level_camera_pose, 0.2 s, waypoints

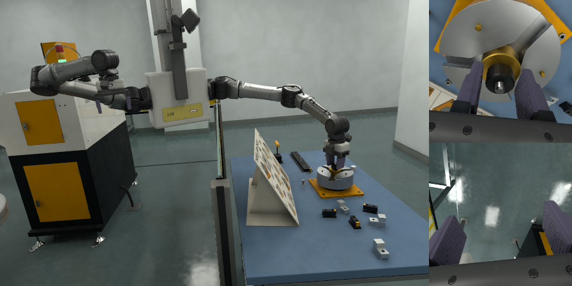R -392 165 1069, 0 100 0, -94 0 -35, 94. L 489 511 1173, 0 100 0, 46 0 -89, 41. Base. Camera 628, -3 30 95, 100 9 0
R402541517500600500406500465094 L622628543500600500546500411041 B500500500

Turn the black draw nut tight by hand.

L622628543500600500546500411002
